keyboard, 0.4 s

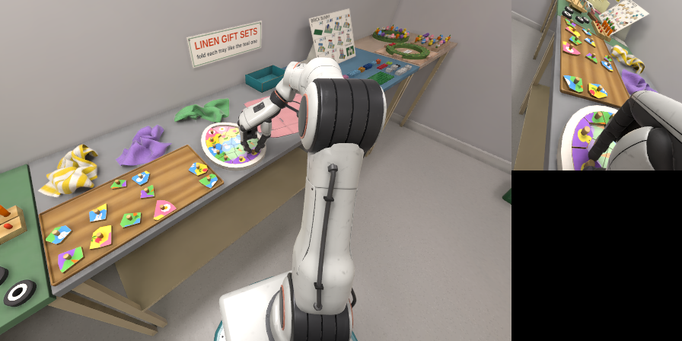R -10 541 610, -6 100 -1, -98 -6 -18, 1, tips 21 50 176, 23 82 178, 9 64 89, -15 61 80, -31 59 72. Base. Camera 583, 0 74 68, 100 0 0

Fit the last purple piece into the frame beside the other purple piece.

> r2 z5 thumb 0 -3 0 index -1 4 0 middle 0 -1 5 ring 1 -4 4 little -1 -1 3
